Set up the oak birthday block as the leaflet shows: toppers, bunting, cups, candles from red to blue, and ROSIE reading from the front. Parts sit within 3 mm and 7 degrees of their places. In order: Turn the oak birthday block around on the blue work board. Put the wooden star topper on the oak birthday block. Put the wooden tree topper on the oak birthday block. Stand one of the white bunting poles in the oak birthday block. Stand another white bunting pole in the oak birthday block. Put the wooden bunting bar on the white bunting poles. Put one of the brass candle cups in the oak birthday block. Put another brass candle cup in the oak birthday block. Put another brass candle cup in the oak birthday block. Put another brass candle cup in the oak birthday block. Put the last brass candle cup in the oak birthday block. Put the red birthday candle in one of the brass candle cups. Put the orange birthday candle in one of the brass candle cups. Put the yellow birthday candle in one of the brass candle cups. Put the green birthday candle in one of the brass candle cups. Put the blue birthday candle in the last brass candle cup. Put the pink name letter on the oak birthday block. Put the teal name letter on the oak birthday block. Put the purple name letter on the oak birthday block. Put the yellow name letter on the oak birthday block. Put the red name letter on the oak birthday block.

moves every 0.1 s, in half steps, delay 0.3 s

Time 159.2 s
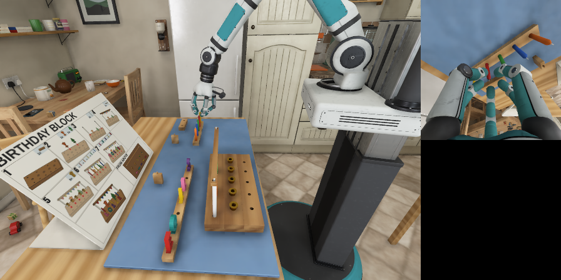C531 R488588472479598501402479506029t500477647i522493646m513518646r486518647l478493647e568451447

R503518500
hold
hold
hold
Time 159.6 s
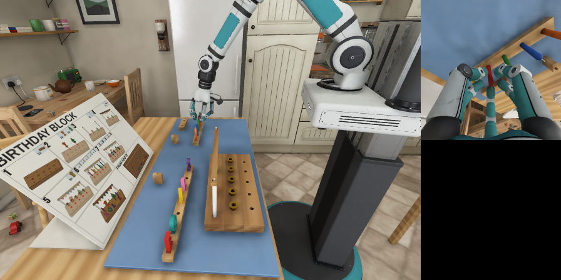C531 R487595473479598501403479506029t500477647i522493646m513518646r486518647l478493647e562456450

Rt500502500i499500500m500499500r501499500l502500500
Rt500505500i496501500m498497500r503496500l505501500
Rt500505500
Rt500505500i496502500m497497500r503496500l505502500
Rt500505500i496502500m497496500r503496500l505502500
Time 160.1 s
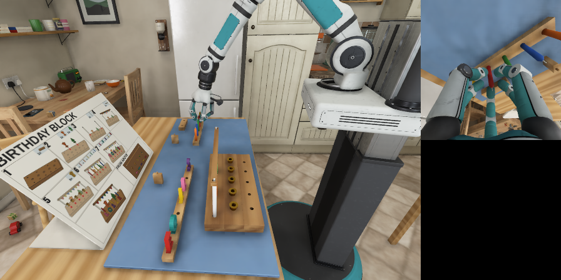C531 R487595473478598501403478506029t500478647i522493646m513518646r486518647l479493647e562456450

Rt500505500i496502500r503496500l505502500
Rt500505500i496501500m497496500r503496500l505502500
Rt500505500i496501500m497496500r504495500l505502500
Rt500505500i495501500m497496500r504495500l506502500
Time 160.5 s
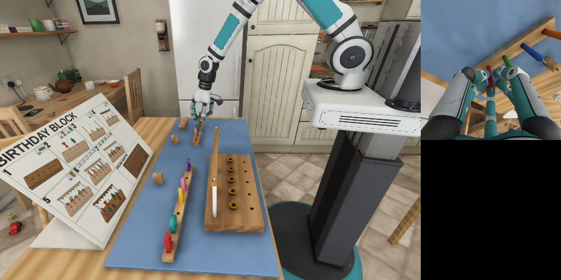C531 R487595473478598501403478506018t500484647i518494646m510515646r490514647l484495647e562456450

Rt500506499m497496500r504495499l506502499
Rt500500499i495502500m500500499r501499499l508502501
Ri494502500l505501500
Rt500502499i498501499m498497499r502496498l505501497
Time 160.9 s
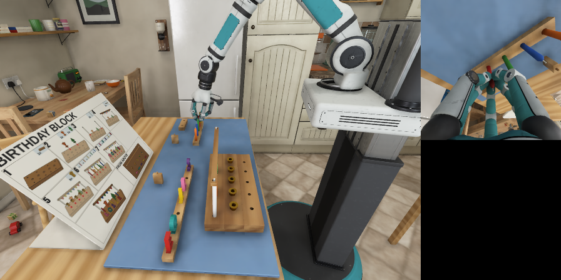C531 R487595473478598501403478506009t500489647i513496647m508511647r493510648l489497648e562456450

Rt500507498i494502496m495493497r505492496l509503493
R500498500t500507497i494502495m494492496r505491495l510503493
R501486502t500506497m495494496l509503494
R504470499i495502497r504493496l509503495
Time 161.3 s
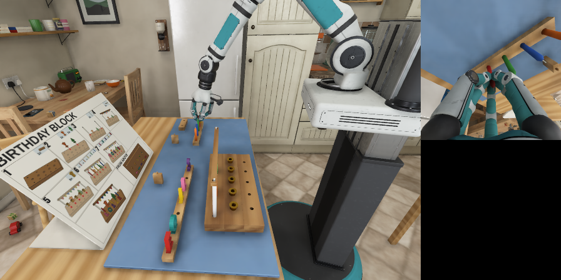C531 R487595473478598501403478506010t500488647i511497648m509512647r493511648l490497650e562456450

R512458493
R523452481
R541450456
R558450429
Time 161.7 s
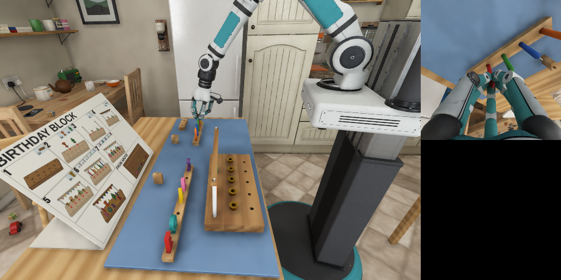C531 R487592473478598501403478506007t500490647i511496647m507510647r494510648l490497649e564454449

R565456408
R563464397
R556470389m496494496r505492495
R551474383t500506497l510503494
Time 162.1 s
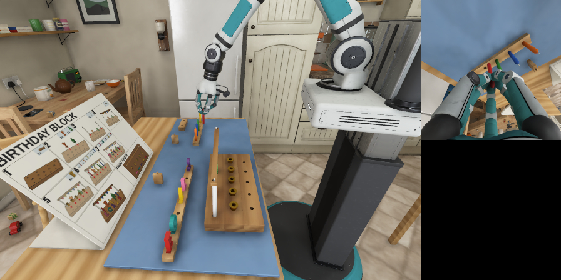C531 R495582463478598502403478506007t500490647i511496647m507510647r494510648l490497649e574445443

R546478380
R540482379
R535486376
R529488375
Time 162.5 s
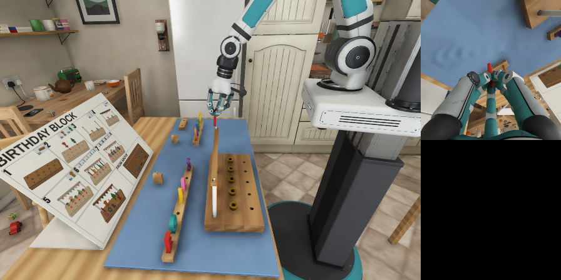C531 R507575440478598502403478506007t500490647i511496647m507510647r494510648l490497649e588438432

R525492373
R518496371
R513498371
R510500370
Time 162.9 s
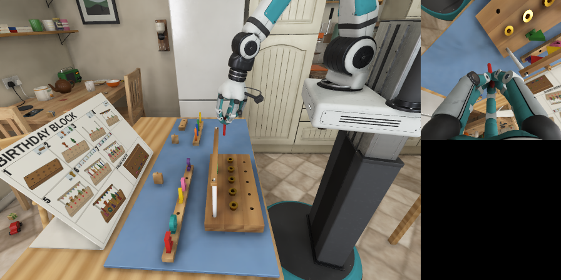C531 R515572413478598502403478506007t500490647i511496647m508510647r494510648l490497649e596436425

R506504371
R502510369
R496514369
R491518373499500498500
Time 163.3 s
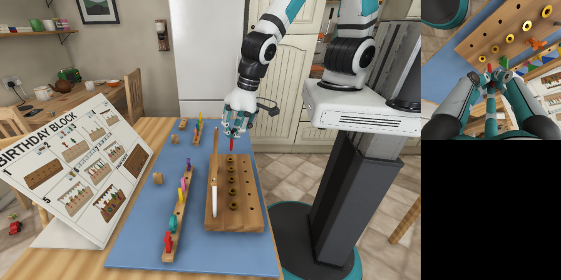C531 R518572385478598502403478506007t500490647i511496647m508510647r494509648l490497649e594437416

R487526386
R487534405
R492534439
R494530471
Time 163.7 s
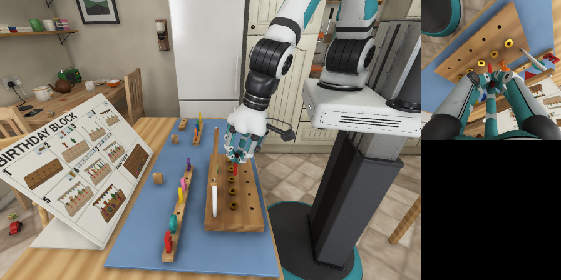C531 R517575356479598503403479506007t500490647i511496647m508510647r494509648l490497649e587443403

R498516491i496502498m496494497l509503495
hold
R501498502
hold
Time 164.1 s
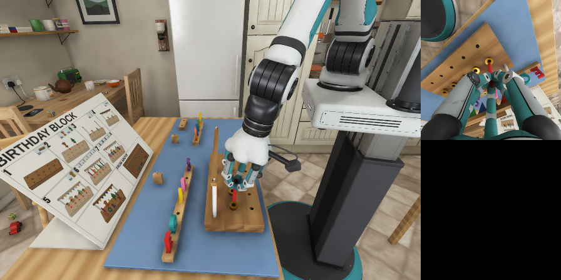C531 R515582342479598502402479507007t500490647i511496647m508510647r494510648l490497649e581450392

R501500502
R501502502
R503504503
R503504503499498498500
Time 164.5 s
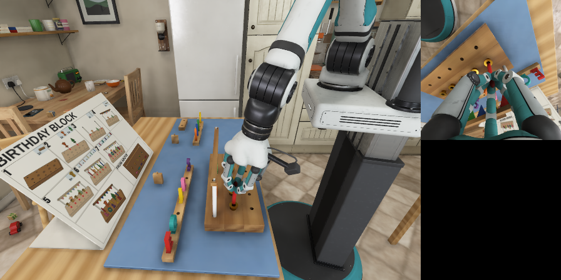C531 R515583341479598502402479506007t500490647i511496647m508510647r494510648l490497649e581450392

R503506503
R501508502
R501510502
R501510502500500503500
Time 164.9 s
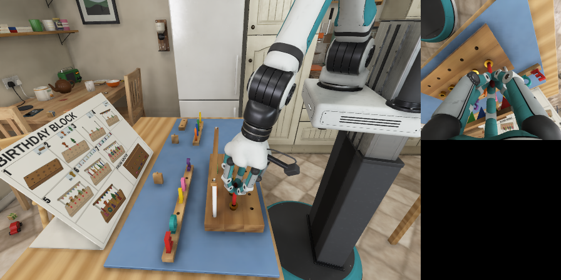C531 R515584342480598501402480506007t500490647i511496647m508510647r494510648l490497649e580451392

R501510502
R503508500499500506500
R501508502499500506500
R503508503499500506500
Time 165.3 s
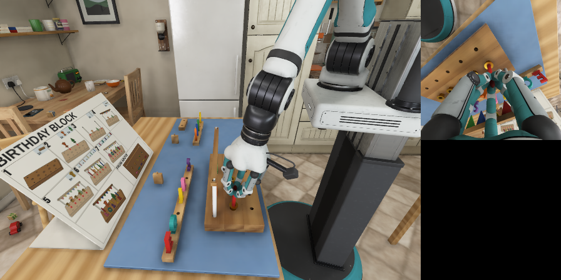C531 R515587342479598501402479506007t500490647i511496647m508510647r494510648l490497649e579452391

R501508502501500504500
R501504502
R501500502500500503500
hold
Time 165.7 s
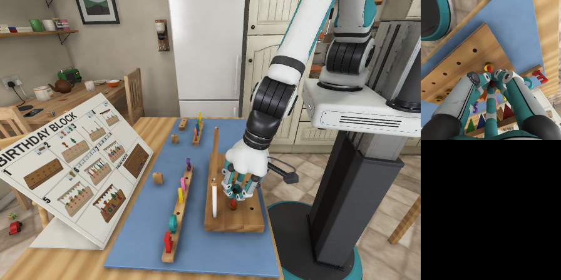C531 R515589342475597501403475506007t500490647i511496647m508510648r494510648l490497649e579452390

hold
R501500502t500505497i497502498m497495497r503494497l507502496
Rt500502499i499501499m499498499r501498499l502501499
Rt500499500i501500500m500501500r500501500l499500500
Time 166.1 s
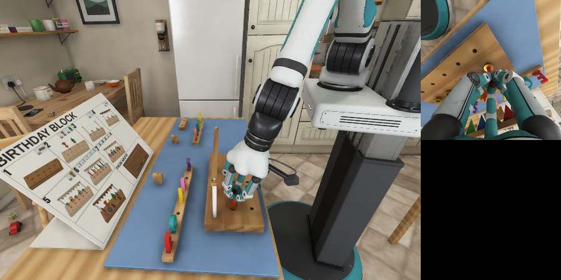C531 R515589342474597501404474506007t500490647i511496647m508510648r494510648l490497649e579452389

hold
Rt500499500m500501500r500500499
R503498503t500499500i501499500m501501500r499500500l499499500
R504492502t500497500i503499500m502502500r498502500l497499500
R503488500t500494499i506498499m504505499r496504499l494497498
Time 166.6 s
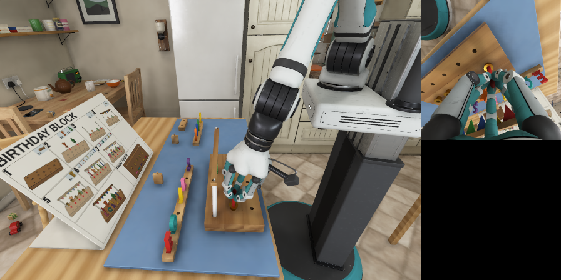C531 R515589342474596501404474506010t500489648i513496647m509511648r493511648l489497649e579453389

R504480502t500494499m503504499l494497498
R505472503i503499499m501502499
R507462505l498499500
R505454512
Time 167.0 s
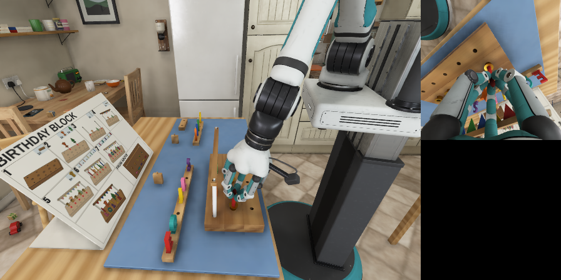C531 R515588342474596501404474506015t500486647i515495647m510513648r492512648l486496648e580452390

R500440531i500500501
R492434553502502499500
R478438577
R466448598500502497500i499500500
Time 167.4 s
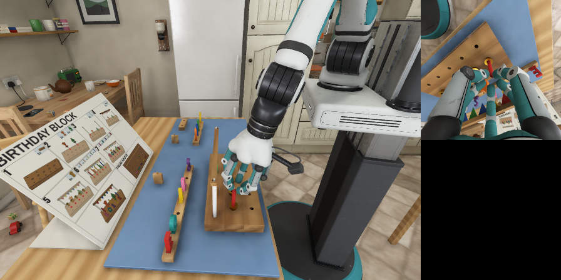C531 R516581343474596501404474506022t500482647i518494646m511515647r489515647l482494647e583448394

R459462608
R456474611
R455486612502502499500
R453494613502504499500
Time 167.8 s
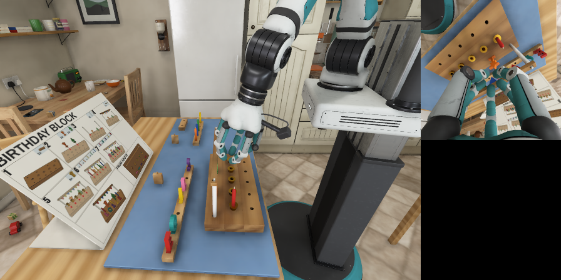C531 R511568358475597501403475507022t500482647i518494647m511515647r489515647l482494647e588441406

R453500613
R456506614500502500500
R459512614500502500500
R460518615502502499500
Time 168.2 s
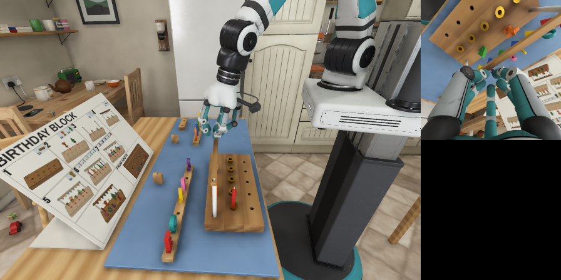C531 R501565383476597502403476508022t500482647i517494647m511515647r489515647l482494647e588439415

R464524614502502499500
R470532612502502499500
R475542608
R481554603500502500500
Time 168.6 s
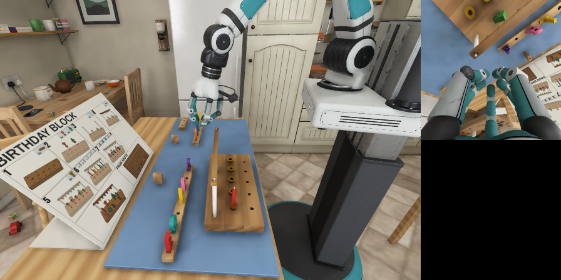C531 R491568407477597502403477509022t500482647i517494647m511515647r489515647l482494647e582441422

R489564584
R495570561503502500500
R501564533
R502550512
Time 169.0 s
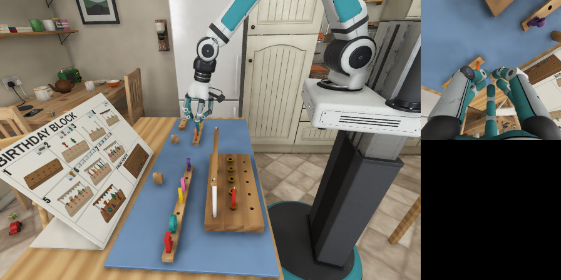C531 R485577431478598501403478510022t500482647i517494647m511515647r489515647l482494647e572445430

R504538502
R503530500
R503516500
hold
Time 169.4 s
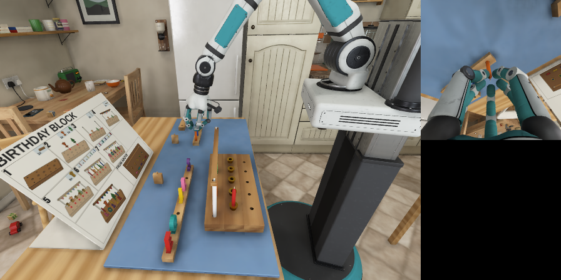C531 R484591439479598503403479511022t500482647i517494647m511515647r489515647l482494647e563452433

hold
hold
hold
Rt500503500i496501500m498497500r502496500l505502500
Rt500505500i495502500m497496500r503495500l506502500
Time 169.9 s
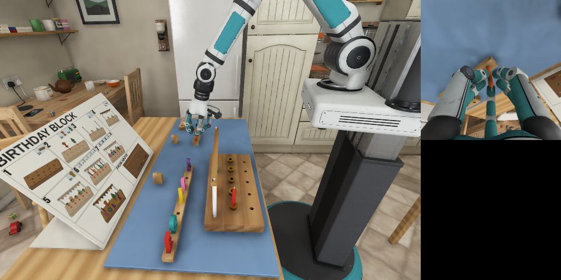C531 R484595439478598503403478511022t500482647i517494647m511515647r489515647l482494647e561454433

Rt500505500i495502500m497496500l506502499
Rt500505500i494502499m497495499r504495499l507502499
Rt500505500i494502499m497495499r504495499l506502499
Rt500505500i494502500m497496500r504495500l506502500
Rt500501500i498501499m499499500r501498499l503501499
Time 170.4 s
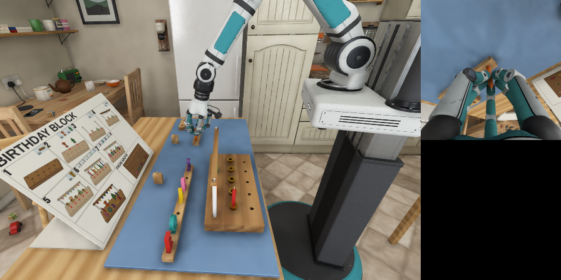C531 R484595439478598503403478511013t500486647i514496647m509512647r491512647l487496647e561454433

Rt500504497i493502495m496495496r504494495l507502495
R503494503
R501480502
R506464498r503495497
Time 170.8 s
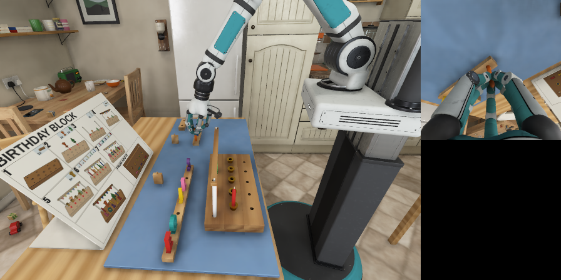C531 R484595439478598503403478511008t500489648i511497648m508510648r493510649l490497649e561454433

R515454493i494502497
R530444483
R550434467
R565432447
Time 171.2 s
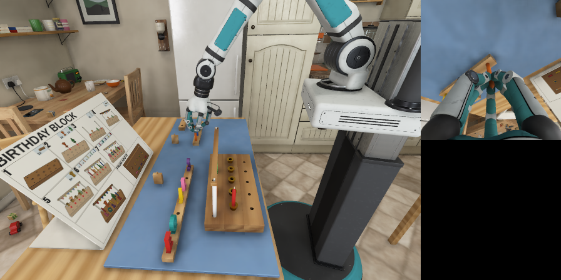C531 R484591439478598503403478511007t500489646i511496647m507509646r494509647l490497647e563452433

R575436431
R576444419499500498500
R573452412499498498500
R566462404
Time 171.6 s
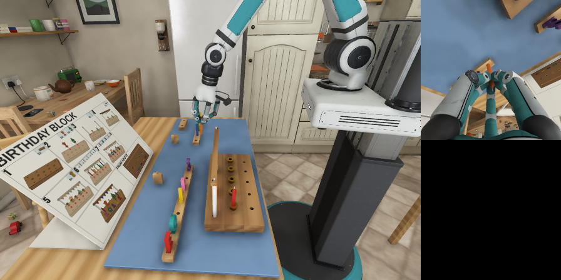C531 R494578432478597503403478511007t500489646i511496647m507509646r494509647l490497647e577443430

R563474397499498498500
R555486390499496498500
R543496385
R533508382497496497500
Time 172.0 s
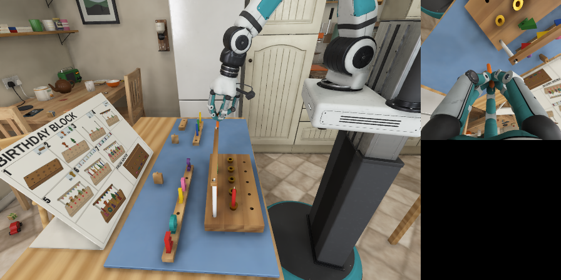C531 R509568413478597503403478510007t500489646i511496647m507509646r494509647l490497647e595436425

R522520381
R509532382
R497542383497496500500
R489548395
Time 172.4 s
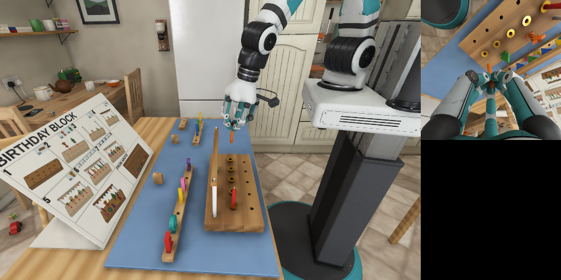C531 R519567388479598503403478508007t500489646i511496647m507509646r494509647l490497647e599435419

R483548416
R484542443
R490534469
R495520488
